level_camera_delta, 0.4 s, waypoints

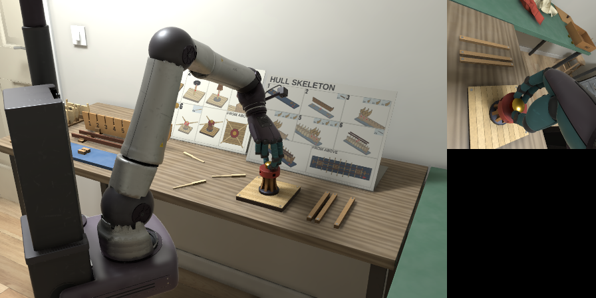R 126 535 1139, 1 100 0, 40 0 -92, 19, tips 14 29 124, 24 63 125, 6 63 125, -10 42 56, -22 41 51. Base. Camera 1439, 0 40 92, 100 1 0

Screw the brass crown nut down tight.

R501499500500585501485t505518495i498491497m500494498r500500500l501500500 B500500500
